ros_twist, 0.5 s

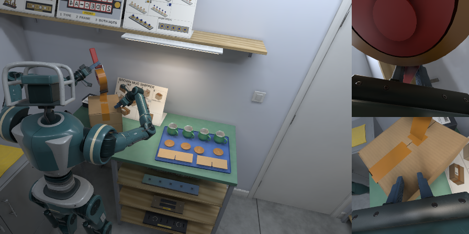R 574 -31 221, 2 72 -69, 100 -3 0, 30. L 664 136 463, 73 -54 42, 68 59 -42, 22. Base. Camera -604 -640 1104, 80 13 -59, 23 -97 10

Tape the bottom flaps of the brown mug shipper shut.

right_twist: {linear: {x: 0.101, y: 0.066, z: 0.024}, angular: {x: 0.00, y: 0.00, z: -0.19}}
right_gripper: {position: 0.030}
left_twist: {linear: {x: 0.000, y: -0.001, z: 0.000}, angular: {x: -0.01, y: 0.01, z: 0.00}}
left_gripper: {position: 0.000}
cmd_vel: {linear: {x: 0.000, y: 0.000}, angular: {z: 0.000}}
